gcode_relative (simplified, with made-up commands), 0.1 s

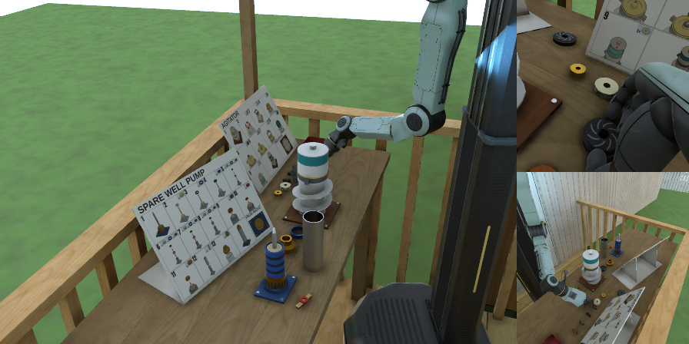R 434 -162 4, 8 38 -92, 98 -20 0, 28, tips 21 23 131, 22 88 131, 8 53 89, -13 48 79. Base. Camera 474 1443 994, 8 -86 -50, -100 -7 -4

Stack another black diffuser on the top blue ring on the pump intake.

G91 G1 X0.0 Y0.6 Z1.1 A0.0 B0.0 C0.0 S12.3
M100 (thumb) 1.3 1.5 -1.9
